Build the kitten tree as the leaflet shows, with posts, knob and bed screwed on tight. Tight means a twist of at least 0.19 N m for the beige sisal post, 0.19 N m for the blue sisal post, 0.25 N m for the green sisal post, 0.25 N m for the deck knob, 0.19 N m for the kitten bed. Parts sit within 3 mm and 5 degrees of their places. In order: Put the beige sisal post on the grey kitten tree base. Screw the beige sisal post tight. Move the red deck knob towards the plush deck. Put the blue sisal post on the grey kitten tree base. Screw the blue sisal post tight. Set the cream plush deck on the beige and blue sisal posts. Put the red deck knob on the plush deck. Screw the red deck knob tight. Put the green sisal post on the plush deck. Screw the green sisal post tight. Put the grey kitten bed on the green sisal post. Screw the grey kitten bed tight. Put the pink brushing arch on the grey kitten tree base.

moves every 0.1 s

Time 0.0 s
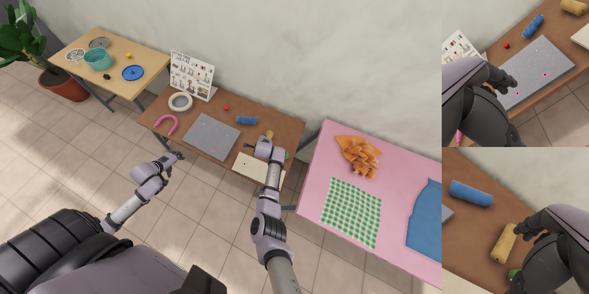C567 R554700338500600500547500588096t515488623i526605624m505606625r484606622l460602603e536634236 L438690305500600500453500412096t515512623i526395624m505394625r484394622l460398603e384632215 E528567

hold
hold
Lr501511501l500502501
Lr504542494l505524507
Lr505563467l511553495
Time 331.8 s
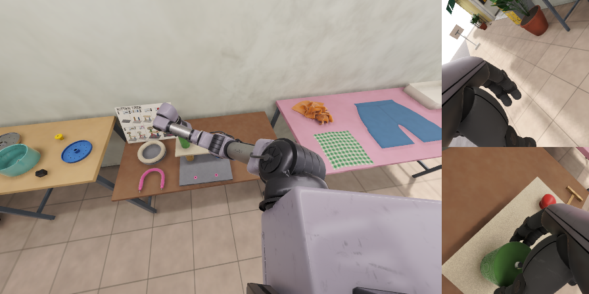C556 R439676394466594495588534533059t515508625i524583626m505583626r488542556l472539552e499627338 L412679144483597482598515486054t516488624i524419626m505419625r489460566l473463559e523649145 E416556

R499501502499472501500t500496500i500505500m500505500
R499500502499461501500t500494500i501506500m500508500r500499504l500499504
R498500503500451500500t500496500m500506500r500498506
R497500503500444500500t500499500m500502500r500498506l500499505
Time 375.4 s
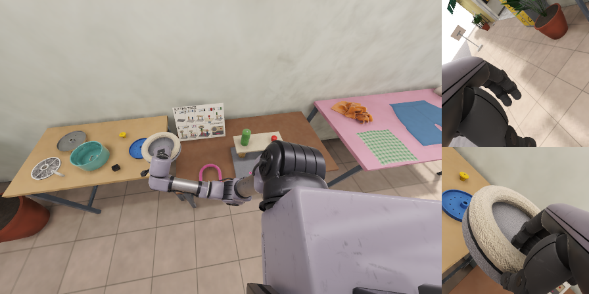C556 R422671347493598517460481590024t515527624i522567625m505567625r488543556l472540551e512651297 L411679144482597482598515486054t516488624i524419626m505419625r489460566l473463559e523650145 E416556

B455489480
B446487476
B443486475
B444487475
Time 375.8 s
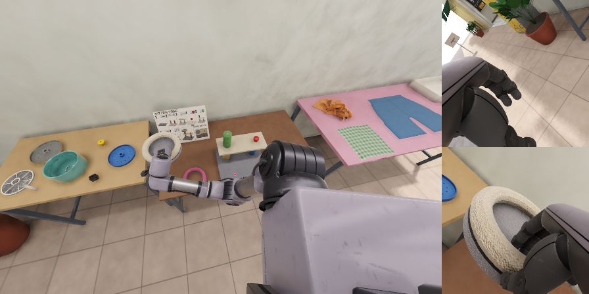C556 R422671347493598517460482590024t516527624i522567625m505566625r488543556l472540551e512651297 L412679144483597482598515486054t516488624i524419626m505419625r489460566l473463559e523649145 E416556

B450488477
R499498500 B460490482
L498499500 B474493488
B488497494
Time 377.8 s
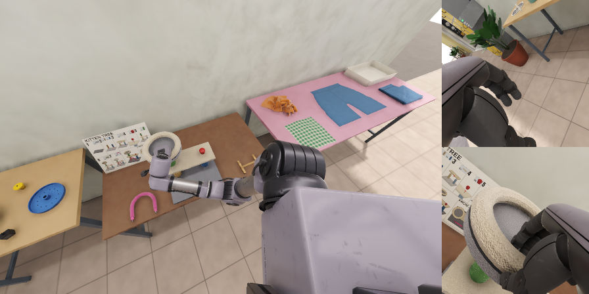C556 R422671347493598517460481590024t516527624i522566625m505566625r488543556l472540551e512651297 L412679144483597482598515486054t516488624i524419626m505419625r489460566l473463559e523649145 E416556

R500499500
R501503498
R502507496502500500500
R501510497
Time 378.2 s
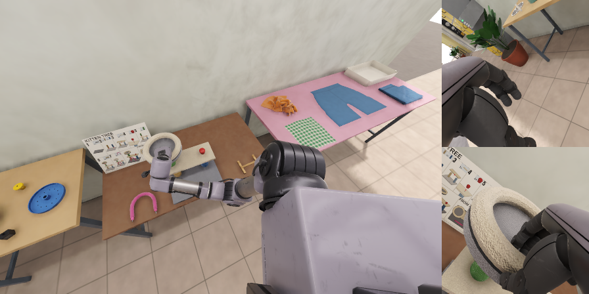C556 R423673346494598518460481590024t516527624i522566625m505566625r488543556l472540551e513651296 L412679144483597482598515486054t516488624i524419626m505419625r489460566l473463559e523649145 E416556

R500509499t503533487
R500505500
hold
hold
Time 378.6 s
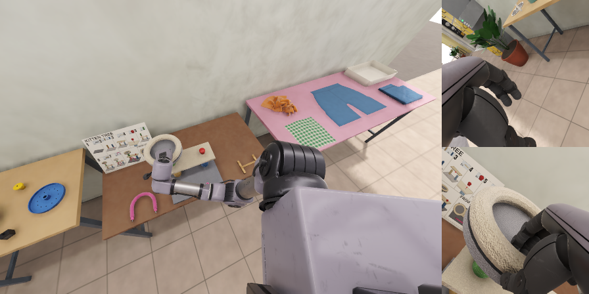C556 R423676346494598518460481590024t515527624i522566625m505566625r488543556l472540551e513652295 L412679144483597482598515486054t516488624i524419626m505419625r489460566l473463559e523649145 E416556

hold
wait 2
R499498499
hold
R499498500
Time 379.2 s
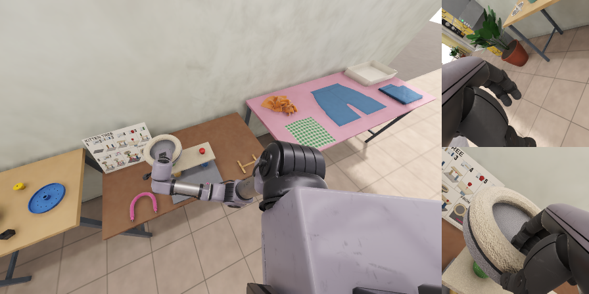C556 R423676345494598518460481590024t515527624i522566625m505566625r488543556l472540551e513652295 L412679144483597482598515486054t516488624i524419626m505419625r489460566l473463559e523649145 E416556

hold
hold
R501500501501500501500
R502502502502500502500
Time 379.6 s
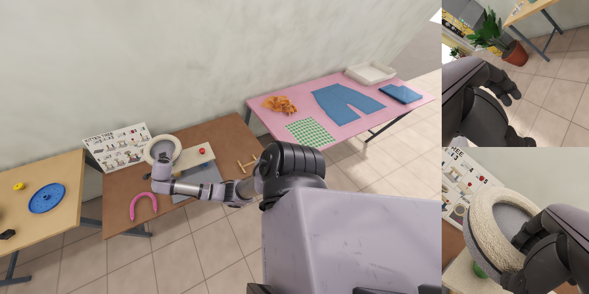C556 R423676345493598518460481590024t515527624i522566625m505566625r488543556l472540551e513652295 L412679144483597482598515486054t516488624i524419626m505419625r489460566l473463559e523649145 E416556

hold
hold
hold
R500500500
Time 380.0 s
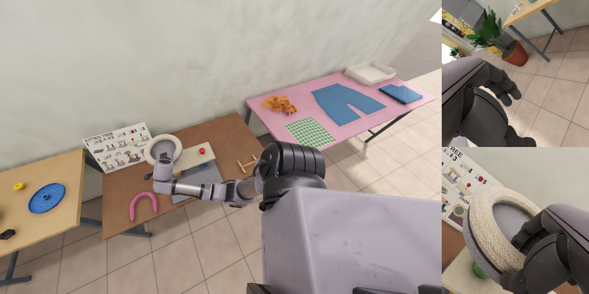C556 R423677346492598519460480589024t515527624i522566625m505566625r488543556l472540551e514652295 L412679144483597482598515486054t516488624i524419626m505419625r489460566l473463559e523649145 E416556

R500501500500500500500
R500501500
R499501500
R500502500
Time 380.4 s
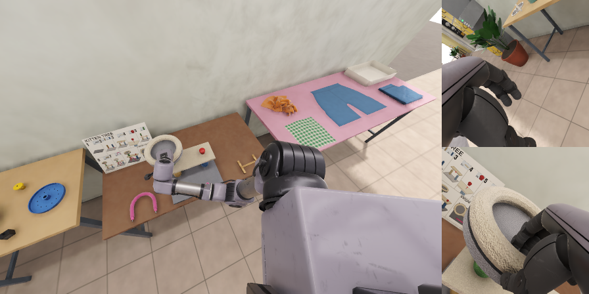C556 R423678346493598518460481590024t515527624i522566625m505566625r488543556l472540551e514652295 L412679144483597482598515486054t516488624i524419626m505419625r489460566l473463559e523649145 E416556

R500502500
hold
hold
hold
R500500499500500500500t503525492i499483495m500485493
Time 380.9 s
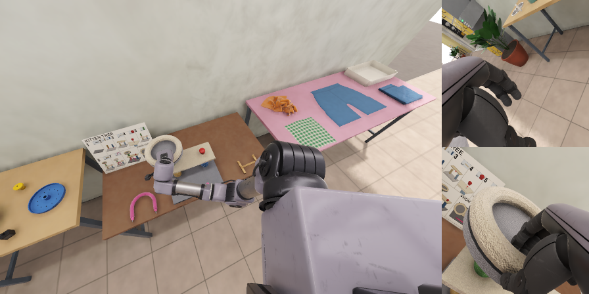C556 R423678346493598518460481590024t515527624i522566625m505566625r488543556l472540551e515652295 L412679144483597482598515486054t516488624i524419626m505419625r489460566l473463559e523649145 E416556

Rt501509498i500494499m500495498
Rt500499500i500501500m500501500
hold
Rt500499500
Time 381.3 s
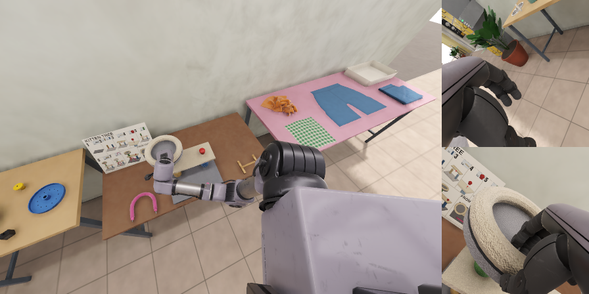C556 R423678346493598518460481590028t515525624i522569626m505568626r488543556l472540551e515652295 L412679144483597482598515486054t516488624i524419626m505419625r489460566l473463559e523649145 E416556

Ri500500499m500500499
Rt500497500i500502500m500502500
Rt500493500i501506500m500506500r500499503l500499502
Rt500491500i501510500m500510500r500499505l500499504
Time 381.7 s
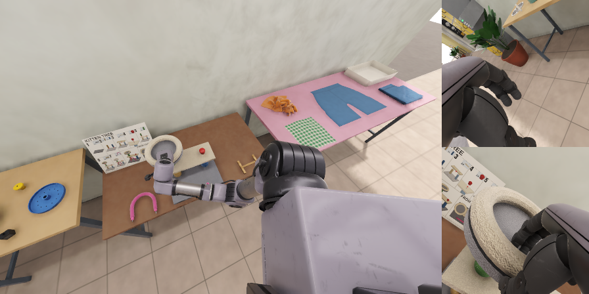C556 R423678346493598518460481590037t515520624i523573626m505573625r488542557l472540552e515652295 L412679144483597482598515486054t516488624i524419626m505419625r489460566l473463559e523649145 E416556

Rr500499505l500499504
Ri500503500m500504500r500499505l500499505
Rr500499505
Rr500499504l500499503
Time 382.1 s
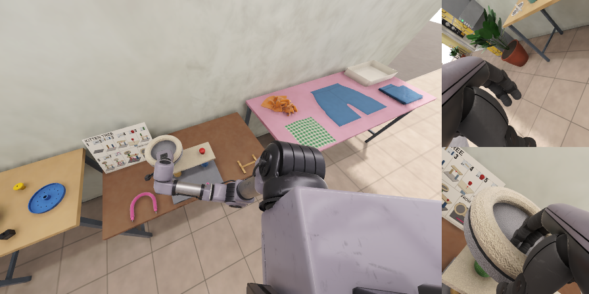C556 R423678346493598518460480590048t515516624i523578626m505579625r489541564l473539558e515652295 L412679144483597482598515486054t516488624i524419626m505419625r489460566l473463559e523649145 E416556

Rl500499502
hold
hold
R500490500
R499479502
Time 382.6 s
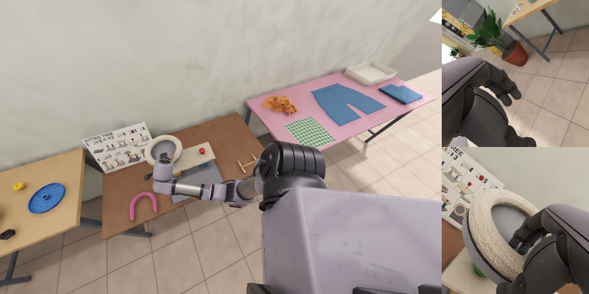C556 R423675346493598518460480589048t515515624i523578626m505579625r489540566l473538559e514652295 L412679144483597482598515486054t516488624i524419626m505419625r489460566l473463559e523649145 E416556

R495475510499498497500
R491478519497496494500
R487484529496495491500
R484491536495495489500
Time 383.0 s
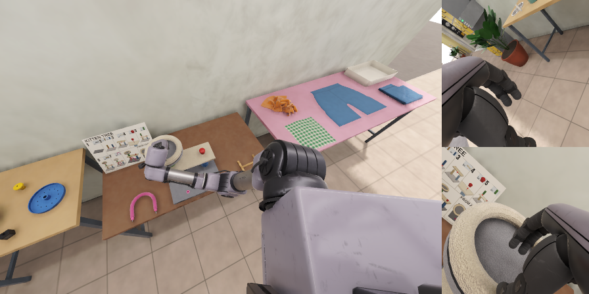C556 R419668355502599513453489588048t515515624i523578626m505579625r489540566l473538559e507648304 L412679144483597482598515486054t516488624i524419626m505419625r489460566l473463559e523649144 E416556

R483495538494494488500
R482495538494494488500
R483496537495494488500
R484496536495494489500
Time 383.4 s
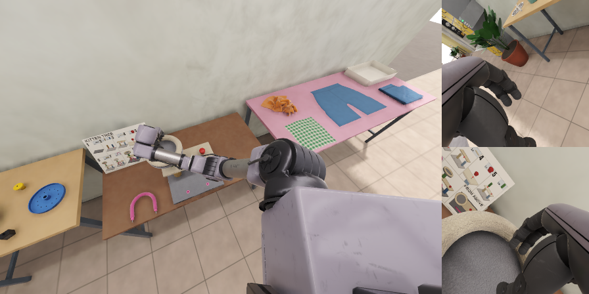C556 R413666371519598506445506583048t515515624i523578626m505579625r489540566l473538559e493637317 L412679144483597482598515486054t516488624i524419626m505419625r489460566l473463559e523649144 E416556

R485497533495494490500
R487499529496495492500
R492505518498497495500
R496511509499498497500
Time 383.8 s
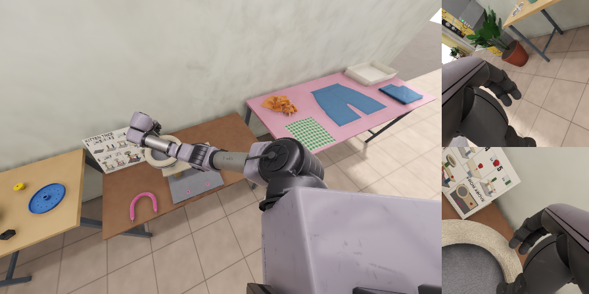C556 R409667381530596501441517579048t515515624i523578626m505579625r489540566l473538559e481625323 L412679144483597482598515486054t516488624i524419626m505419625r489460566l473463559e523649144 E416556

R498511502
R500507500
R507504503
R516504506
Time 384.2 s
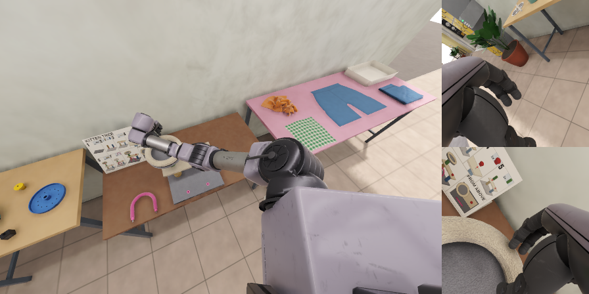C556 R410669383529596502441517579047t515515624i523577625m505579625r489540566l473538559e481625323 L412679144483597482598515486054t516488624i524419626m505419625r489460566l473463559e523650145 E416556

R530504508i500502500
R543504506
R555504495
R562504480
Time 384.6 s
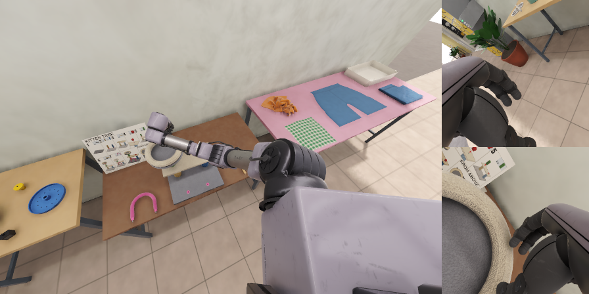C556 R428669383529596503441515579049t515515624i523580625m505579625r489540566l473538559e499633330 L412679144483597483598515486054t516488624i524419626m505419625r489460566l473463559e523649144 E416556

R555504462
R544504447
R524504437i500499500
R505503433
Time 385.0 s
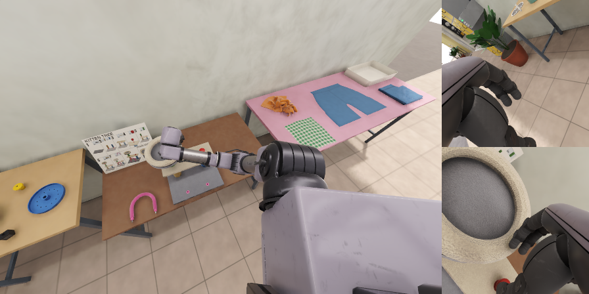C556 R443669361528596503441515579047t515515624i523577625m505579625r489540566l473538559e520643327 L412679144483597483598515486054t516488624i524419626m505419625r489460566l473463559e523649144 E416556

R484503437
R466503442i500502501
R451503457
R440503473499500499500
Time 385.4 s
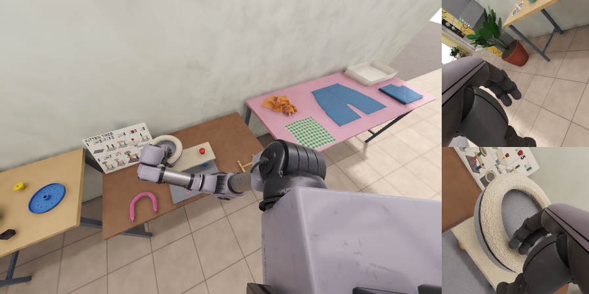C556 R427669341529596502441516579048t515515624i523578626m505579625r489540566l473538559e504648302 L412679144483597482598515486054t516488624i524419626m505419625r489460566l473463559e523650145 E416556

R437504495
R438504513i500502500
R447504532
R460504546
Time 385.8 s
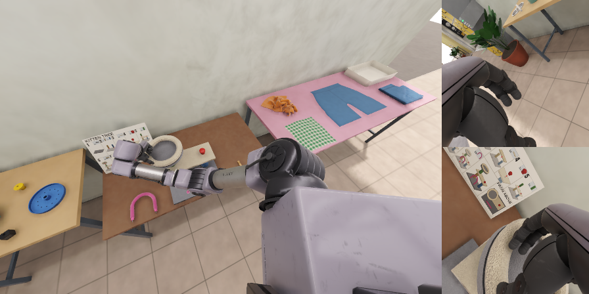C556 R402669350530595502441517579047t515515624i523576625m505579625r489540566l473538559e480634302 L412679144483597482598515486054t516488624i524419626m505419625r489460566l473463559e523650145 E416556

R478503559
R497503564i501506501
R519503563
R537504556
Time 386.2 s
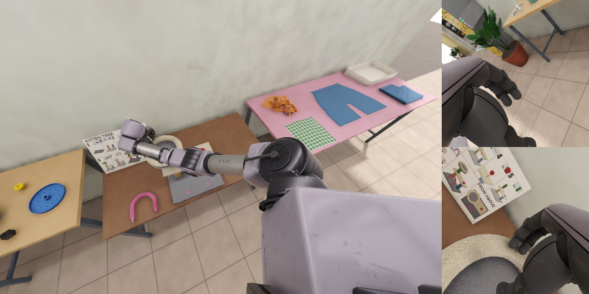C556 R403669376529596502441517579048t515515624i523578626m505579625r489540566l473538559e474622316 L411679144483597483598515486054t516488624i524419626m505419625r489460566l473463559e523649144 E416556

R553504540i500504500
R564504525
R566504502
R565504483
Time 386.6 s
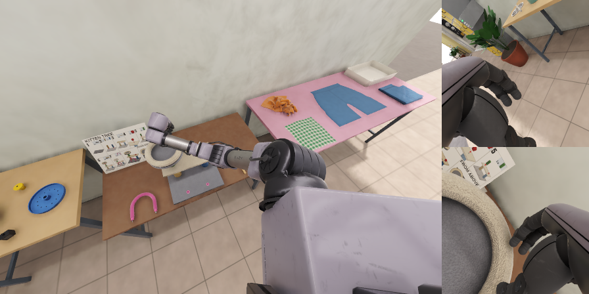C556 R428669383528596503441515579050t515515624i524582625m505579625r489540566l473538559e499633330 L412679144483597483598515486054t516488624i524419626m505419625r489460566l473463559e523649144 E416556

R555504462
R544504447i500498500
R524504437i500497500
R505504433i500498500
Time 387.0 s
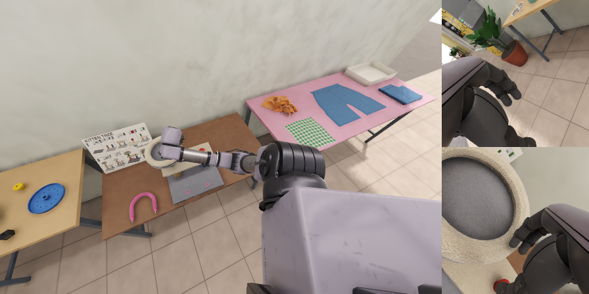C556 R443669361528596503441515579048t515515624i523579625m505579625r489540566l473538559e520643327 L412679144483597483598515486054t516488624i524419626m505419625r489460566l473463559e523649144 E416556

R484504435i500499501
R466503443
R451503458
R441504473i500501500
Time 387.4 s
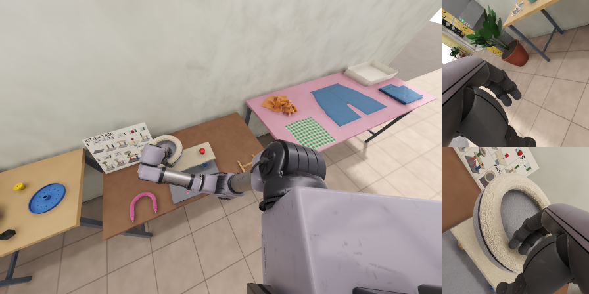C556 R427669341529596503441516579048t515515624i523578626m505579625r489540566l473538559e504648302 L412679144483597482598515486054t516488624i524419626m505419625r489460566l473463559e523650145 E416556

R437504494
R438504512
R447504532i500501500
R459504547i500502500
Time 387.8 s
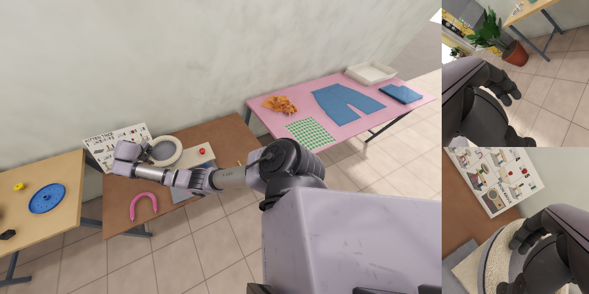C556 R402669350530595502441517579046t515515624i523575625m505579625r489540566l473538559e480634302 L412679144483597482598515486054t516488624i524419626m505419625r489460566l473463559e523650145 E416556

R478503559
R498503563i501506501
R519503561
R537503556i500505501
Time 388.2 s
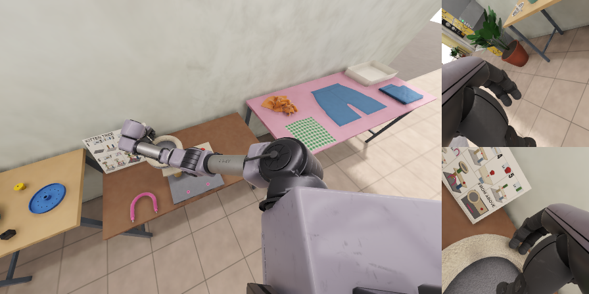C556 R403669376529596502441517579048t515515624i523578625m505579625r489540566l473538559e474622316 L411679144482597483598515486054t516488624i524419626m505419625r489460566l473463559e523649144 E416556

R553504540
R562504523
R566504502
R566504483
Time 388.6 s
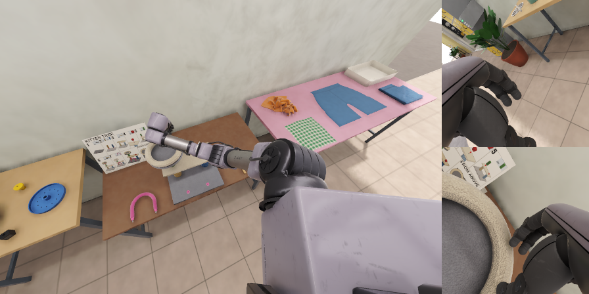C556 R428669383528596503441515579050t515515624i524582626m505579625r489540566l473538559e499633330 L412679144483597483598515486054t516488624i524419626m505419625r489460566l473463559e523649144 E416556

R557504462i500499500
R543505447
R524504436i500498500
R505504434i500499500
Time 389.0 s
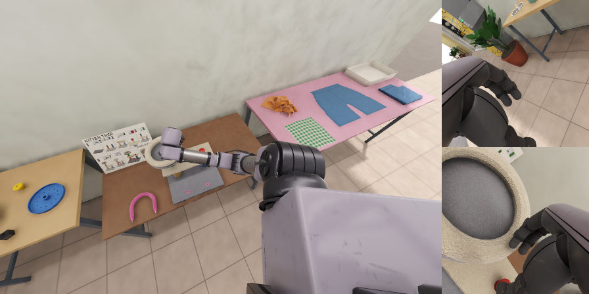C556 R443669361528596503441515579048t515515624i523578625m505579625r489540566l473538559e520643326 L412679144483597483598515486054t516488624i524419626m505419625r489460566l473463559e523649144 E416556

R483504437
R467504443i500501500
R458503456
R457503472
